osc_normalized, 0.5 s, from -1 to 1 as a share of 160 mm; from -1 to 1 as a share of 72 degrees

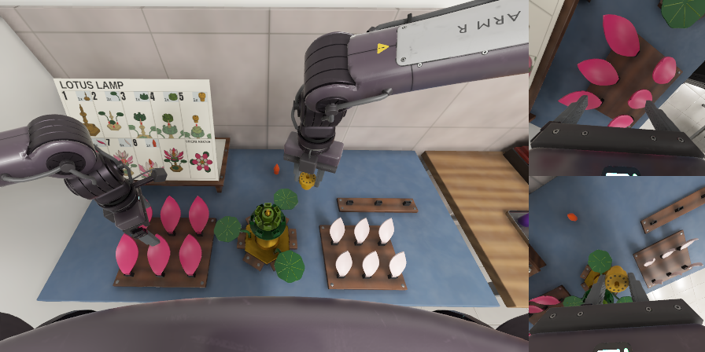R 420 -104 208, -1 -6 -100, -38 -92 6, 39. L 344 299 119, 0 0 -100, -87 -49 0, 104. Base. Head 0 54. Camera 128 2 627, 58 0 -81, 0 -100 0

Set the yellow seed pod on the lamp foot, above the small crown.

[-0.346, 0.401, 0.238, 0.013, 0.069, 0.689, 0.47, 0.001, 0.002, -0.001, 0.000, 0.000, 0.000, -0.89, 0.000, 0.000, 0.000, 0.000, 0.000]
